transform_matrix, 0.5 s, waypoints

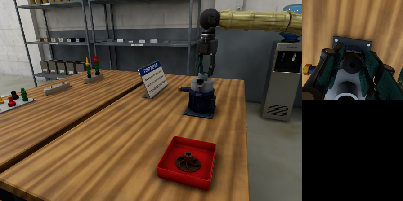R 706 -444 175, 1 -1 -100, -100 5 -1, 36. Camera 491 471 390, 46 -81 -36, -88 -48 -3
matrix: -0.051 -0.999 0.005 0.706 -0.999 0.051 -0.012 -0.444 0.012 -0.006 -1.000 0.175; gripper: 0.036

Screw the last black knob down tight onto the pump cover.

matrix: 0.797 -0.605 -0.001 0.706 -0.605 -0.796 -0.011 -0.443 0.006 0.009 -1.000 0.175
